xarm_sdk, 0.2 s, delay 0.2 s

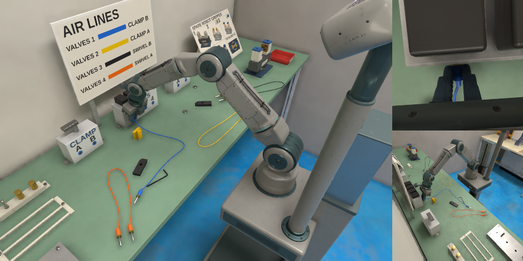R 734 85 45, 36 0 -93, 0 -100 0, 12. Base. Camera -60 691 810, 43 -61 -66, -82 -58 0
arm.set_servo_cartesian([734.0, 84.7, 44.5, 179.8, -20.8, 0.0])
arm.set_gripper_position(97)
base.move(0.0, 0.0, 0.0)

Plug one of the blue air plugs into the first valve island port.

arm.set_servo_cartesian([731.6, 85.1, 46.0, 179.8, -20.7, 0.1])
arm.set_gripper_position(205)
base.move(0.1, 0.0, 0.0)
